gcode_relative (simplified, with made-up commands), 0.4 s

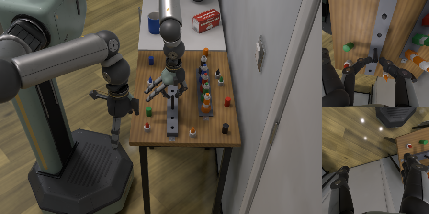R 418 -301 261, 0 0 -100, 0 100 0, 126, tips 0 -75 145, 23 74 147, 0 74 147, -23 74 147. L 503 28 105, -1 1 -100, 92 39 -1, 15, tips 0 18 145, 23 -102 129, 0 -15 147, -23 -102 129. Base. Camera 734 -1008 1156, -18 66 -73, 97 25 -1

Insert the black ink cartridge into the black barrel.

T2 G91 G1 X0.0 Y-0.1 Z-2.1 A0.0 B0.0 C0.0 S8.0
T2 M100 (thumb) 0.0 -6.9 1.2
T2 M100 (index) 0.0 -1.0 0.1
T2 M100 (middle) 0.0 7.2 1.1
T2 M100 (ring) 0.0 -1.7 -0.5
